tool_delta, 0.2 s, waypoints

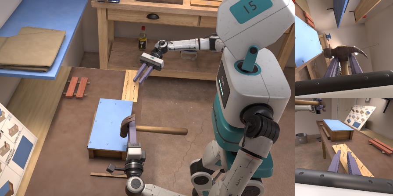R 16 1064 1336, -50 34 -80, -85 0 53, 24. L -5 921 882, -8 -21 97, 7 -98 -21, 32. Base. Camera 1974, 4 66 75, 100 -6 0

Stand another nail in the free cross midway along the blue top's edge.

R500501501500500500500 L500423492516503482468
